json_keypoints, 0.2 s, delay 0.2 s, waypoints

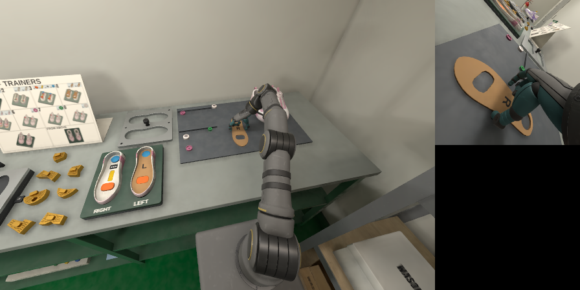R 584 -87 839, 0 0 -100, 13 99 0, 44, tips 13 1 100, 13 78 101, 5 37 62. Base. Head -12 48. Camera 17 142 1391, 65 -14 -74, -21 -98 0
{"arm": {"points": [583.7, -86.6, 959.1, 579.4, -118.3, 839.2, 588.0, -54.9, 839.1], "thumb": [12.8, 0.9, 100.0], "index": [12.8, 78.1, 100.7], "middle": [5.1, 36.9, 62.0]}, "base": [0.0, 0.0, 0.000], "head": [-0.209, 0.839]}

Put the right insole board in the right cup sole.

{"arm": {"points": [583.1, -86.5, 952.0, 578.2, -116.8, 832.0, 586.9, -55.5, 832.1], "thumb": [12.3, 2.8, 97.9], "index": [12.5, 75.1, 97.5], "middle": [4.7, 36.4, 62.1]}, "base": [0.0, -0.7, 0.000]}
